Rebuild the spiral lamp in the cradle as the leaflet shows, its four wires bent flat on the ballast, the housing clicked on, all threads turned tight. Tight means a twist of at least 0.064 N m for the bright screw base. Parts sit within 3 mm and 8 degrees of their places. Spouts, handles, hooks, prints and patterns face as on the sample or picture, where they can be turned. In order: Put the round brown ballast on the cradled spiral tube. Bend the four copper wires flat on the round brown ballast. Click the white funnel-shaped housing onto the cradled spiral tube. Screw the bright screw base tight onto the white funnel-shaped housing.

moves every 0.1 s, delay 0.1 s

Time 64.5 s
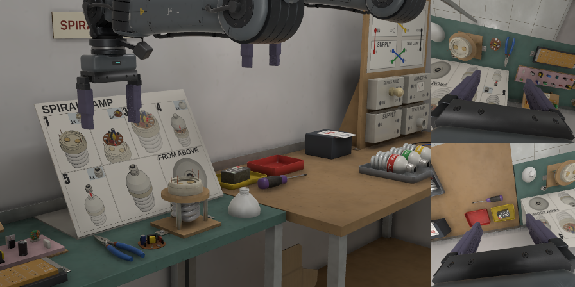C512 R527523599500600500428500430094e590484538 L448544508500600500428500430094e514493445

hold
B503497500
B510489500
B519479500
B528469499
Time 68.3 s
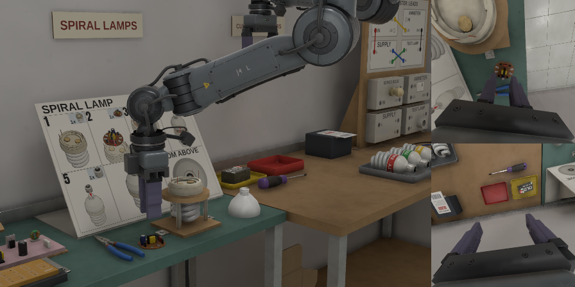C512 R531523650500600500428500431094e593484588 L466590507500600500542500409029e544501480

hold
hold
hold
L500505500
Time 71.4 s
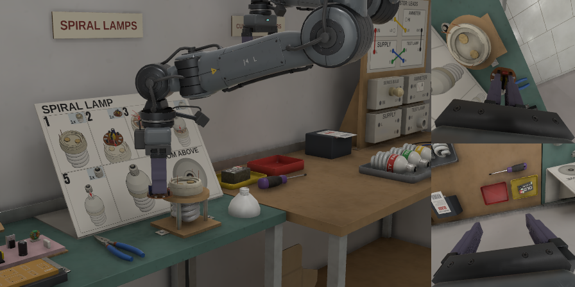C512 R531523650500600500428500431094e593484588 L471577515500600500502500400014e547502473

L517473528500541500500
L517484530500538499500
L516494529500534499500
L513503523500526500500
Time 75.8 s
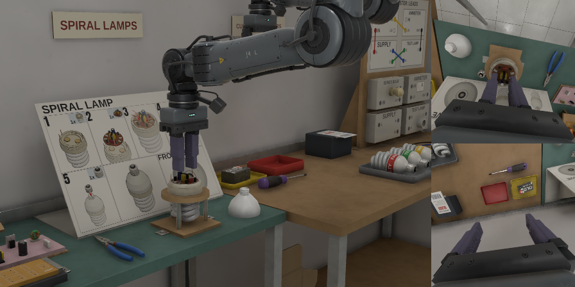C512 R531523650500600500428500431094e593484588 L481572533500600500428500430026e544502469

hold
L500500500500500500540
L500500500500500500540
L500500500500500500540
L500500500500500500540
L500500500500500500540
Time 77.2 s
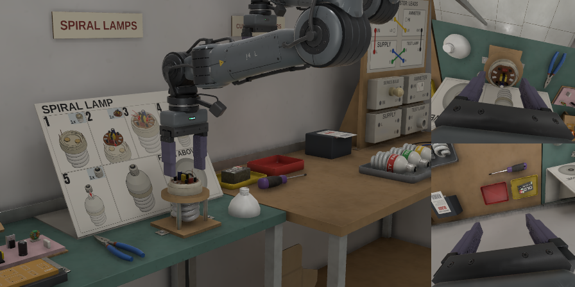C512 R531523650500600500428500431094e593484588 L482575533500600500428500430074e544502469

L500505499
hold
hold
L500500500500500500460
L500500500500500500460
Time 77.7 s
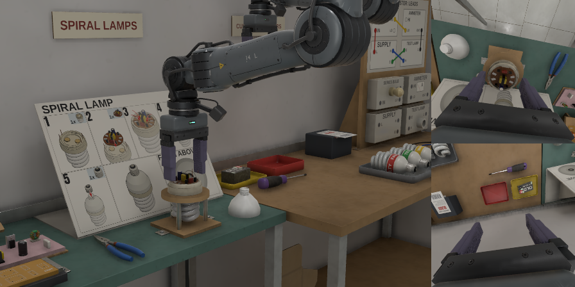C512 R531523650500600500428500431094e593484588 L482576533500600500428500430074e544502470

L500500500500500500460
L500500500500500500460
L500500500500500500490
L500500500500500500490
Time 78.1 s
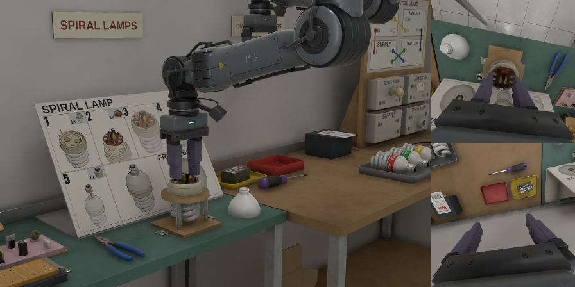C512 R531523650500600500428500431094e593484588 L482576533500600500428500430035e544502470

L500500500500500500490
hold
hold
hold
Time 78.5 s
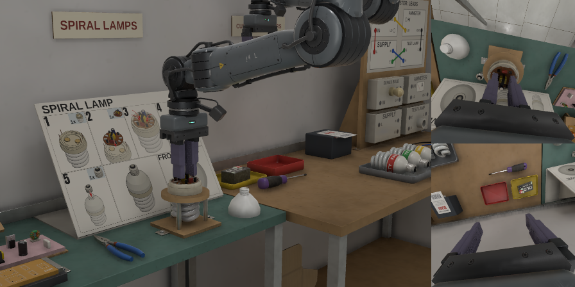C512 R531523650500600500428500431094e593484588 L482576533500600500428500430024e544502470

hold
L500502500
L500504500
L500506499
L501507499
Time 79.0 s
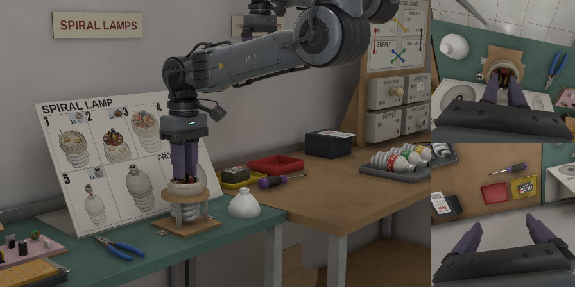C512 R531523650500600500428500431094e593484588 L481577533500600500428500430024e544502470

L502506499
L502505499
hold
hold
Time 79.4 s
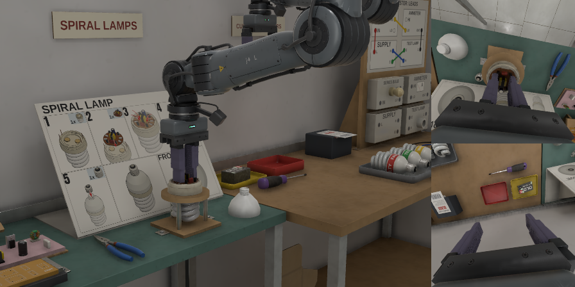C512 R530523650500600500428500431094e593484588 L482578533500600500428500430024e544502470

L501498499500500500512
L502492500
L503481502500498500500
L506474504500496500500
L514475509500493500500
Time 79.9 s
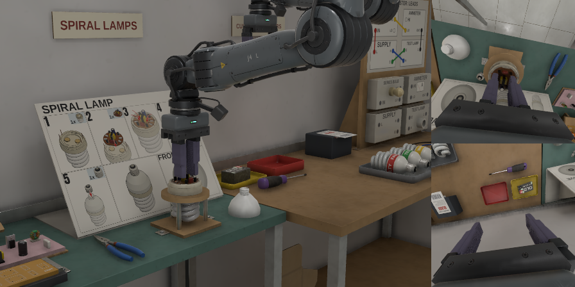C512 R531523650500600500428500431094e593484588 L482574533500600500429500429025e545502469

L523481515500488500500
L531489522500484499500
L536497526500480499500
L537505526500479500500
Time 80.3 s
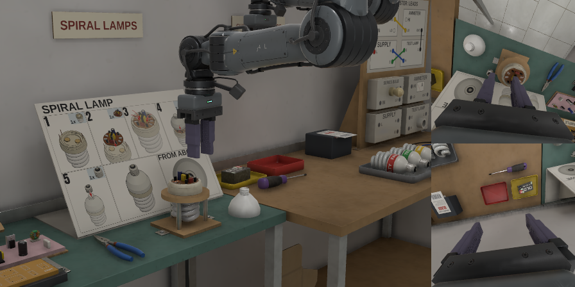C512 R531523650500600500428500431094e593484588 L492566539500600500442500418036e546502467

L536513524500479500500
L532521522500479500500
L527526519500481500500
L520526514500485500500
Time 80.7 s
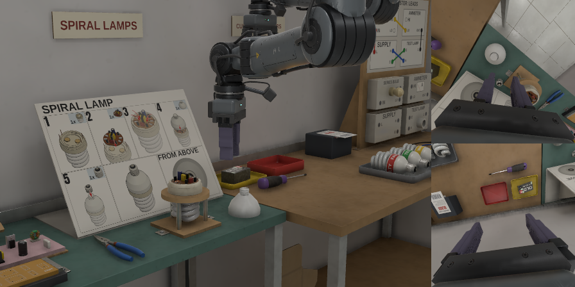C512 R531523650500600500428500431094e593484588 L507571550500600500471500404036e546502470

L514522510500489500500
L508516505500494500500
L503510502
L500505500500499500500
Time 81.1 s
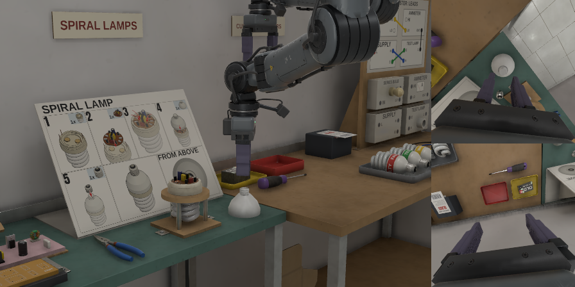C512 R531523650500600500428500431094e593484588 L514581554500600500488500401036e550502477

hold
hold
L501504500
L501509500
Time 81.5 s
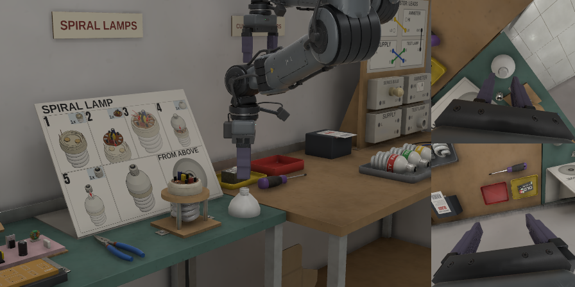C512 R531523650500600500428500431094e593484588 L514582554500600500489500401036e550502478

L501514500
L500518500
L500517500
L500513500
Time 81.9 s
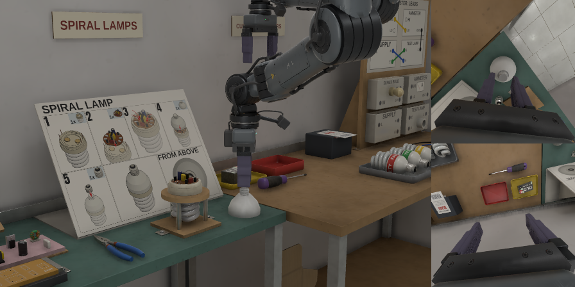C512 R531523650500600500428500431094e593484588 L514588554500600499489499401036e551501480

L500508500
L500505500
hold
hold
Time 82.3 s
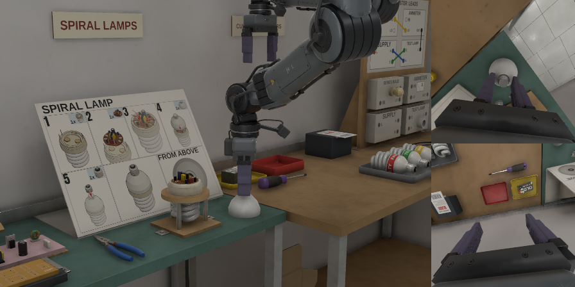C512 R531523650500600500428500431094e593484588 L515592554500600500489500401036e552501482

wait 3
L500500499
hold
L500500499
hold
hold
L500500500500500500476
hold
hold
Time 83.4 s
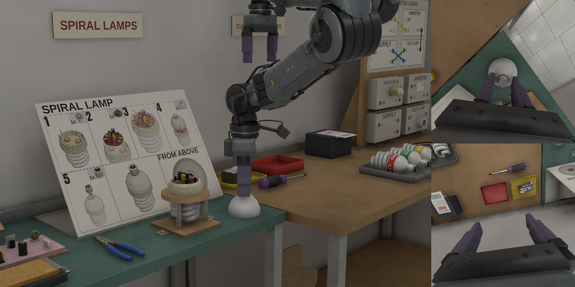C512 R531523650500600500428500431094e593484588 L515592554500600500489500401036e552501482

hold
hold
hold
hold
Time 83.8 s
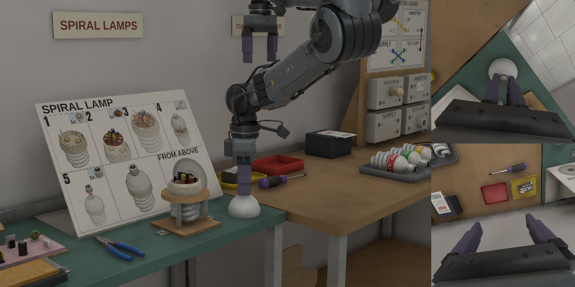C512 R531523650500600500428500431094e593484588 L515592554500600500489500401020e552501482

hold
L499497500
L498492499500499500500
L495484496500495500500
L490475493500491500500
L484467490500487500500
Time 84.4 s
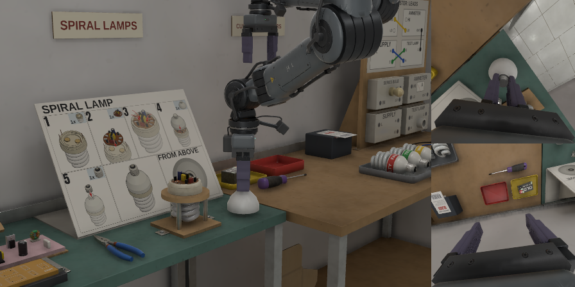C512 R531523650500600500428500431094e593484588 L513589553500600500493500400020e552501480

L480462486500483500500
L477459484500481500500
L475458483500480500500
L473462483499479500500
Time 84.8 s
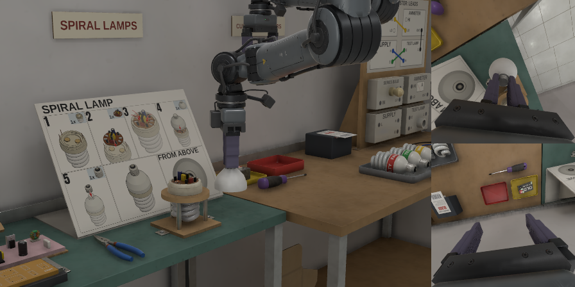C512 R531523650500600500428500431094e593484588 L505572548500600500517500401020e548502473

L471467481499479499500
L469477480500479499500
L468489479500481500500
L471499481500484501500
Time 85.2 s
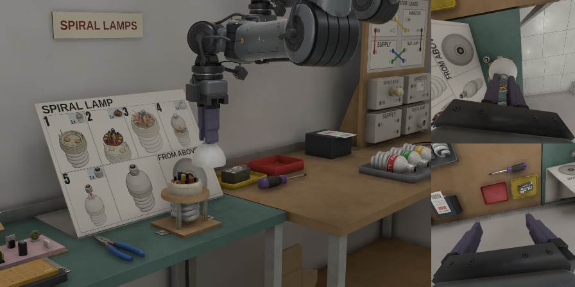C512 R530523650500600500428500431094e593484588 L493558539501600500547500411020e539502467

L477506484499487500500
L485508490499492500500
L492506496500497501500
L498504499
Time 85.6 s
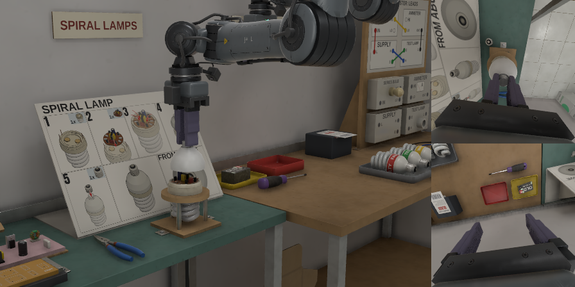C512 R531523650500600500428500431094e593484588 L482559533501600500563499422020e538502469

L501503499500500500500
hold
hold
hold
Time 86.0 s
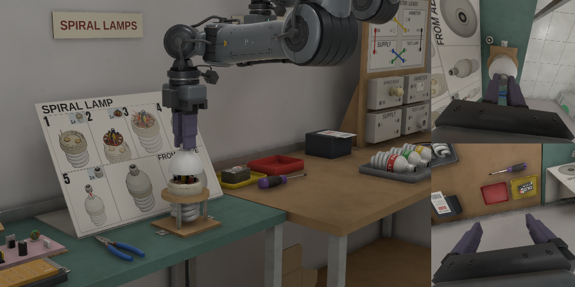C512 R531523650500600500428500431094e593484588 L482561532500600500563500423020e539502469

L499503501
L499508501
L499512501
L500514500
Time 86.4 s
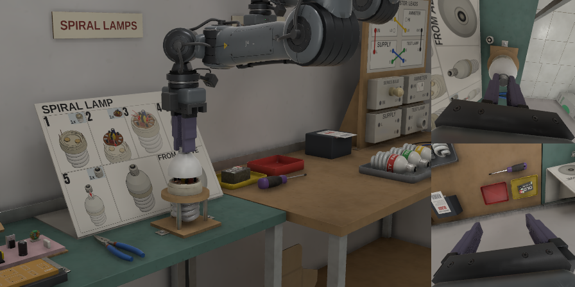C512 R531523650500600500428500431094e593484588 L482563533500600500563500423020e540502471

L500512500
L501510500
L500510499
L501512498
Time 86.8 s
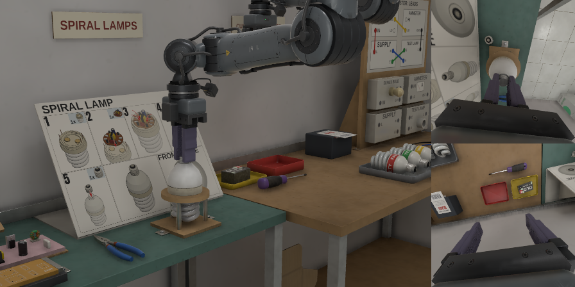C512 R531523650500600500428500431094e593484588 L481568533500600500563500423020e543502474

L502516497
L503519496
L503519496
hold
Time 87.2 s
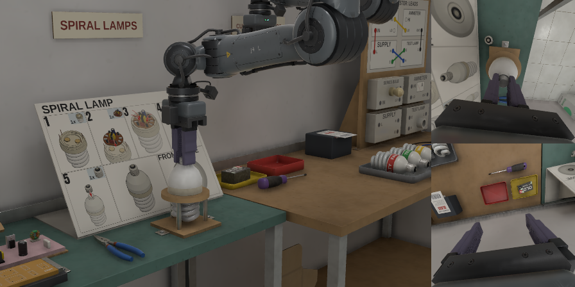C512 R530523650500600500428500431094e593484588 L481569533500600500563500423020e545502475

L503515497
L503512497
L502505498
L501499499
L501496499
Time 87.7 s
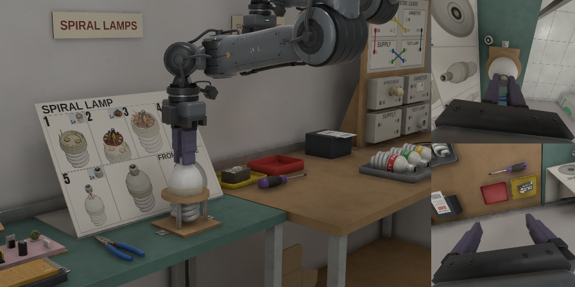C512 R530523650500600500428500431094e593484588 L481569533500600500563500423020e544502475

L500494500
hold
hold
L500499500
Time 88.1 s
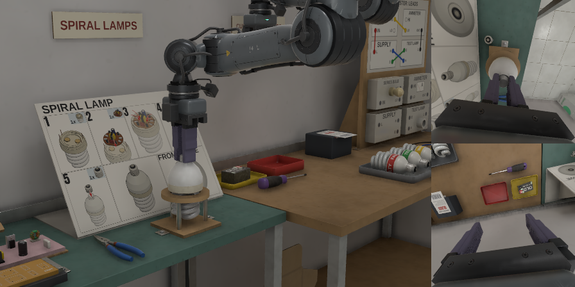C512 R531522650500600500428500431094e593484588 L482568532500600500563500423020e543502474

hold
hold
L500500500500496500500
L500500501500492500500
L500501501500489500500
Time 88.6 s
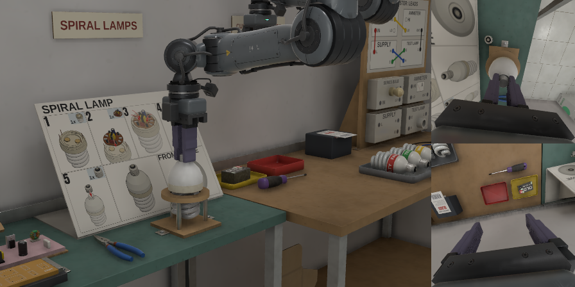C512 R531523650500600500428500431094e593484588 L482568532500600500565500424020e543502474

L500501501500487500500
L500502500500487500500
L499502500500489500500
L499502500500494500500
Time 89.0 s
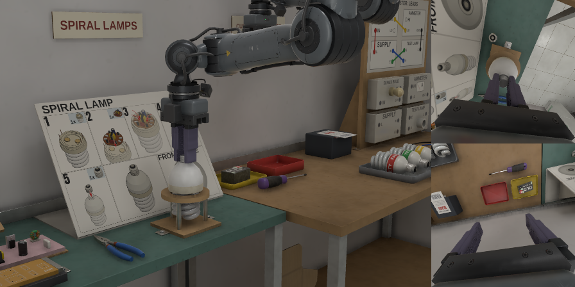C512 R531523650500600500428500431094e593484588 L482568533500600500578500437020e543502476

L499502501500498500500
hold
hold
hold
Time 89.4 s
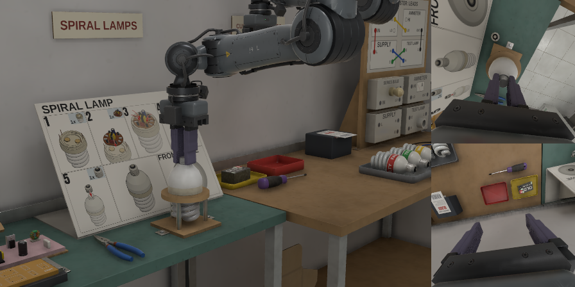C512 R531523650500600500428500431094e593484588 L481569533500600500581500442020e544502477

L501500500500500500518
hold
hold
hold
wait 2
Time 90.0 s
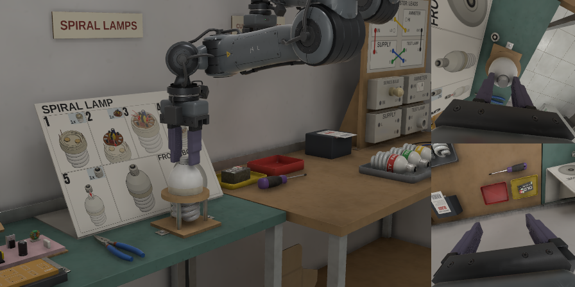C512 R531523650500600500428500431094e593484588 L482569533500600500581500442038e544502477

hold
Le501501493
hold
Le502501491
L499499500
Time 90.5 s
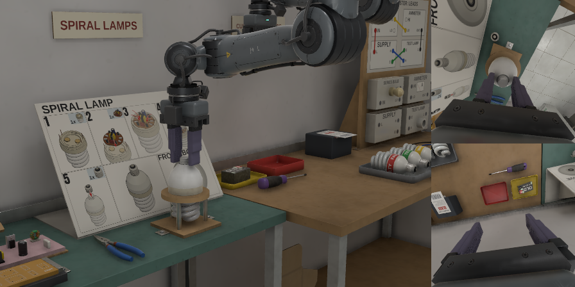C512 R531523650500600500428500431094e593484588 L482569533500600500581500442038e544502476

L499494499e499500490
L500487501
L501480503500499500500
L502475509500497500500
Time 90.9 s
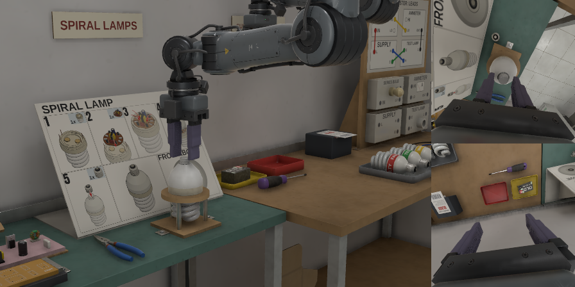C512 R531523650500600500428500431094e593484588 L482565533500600500582500442038e543502471

L503477519500495500500
L504485527500492500500
L505501532500489500500
L504517531500487500500
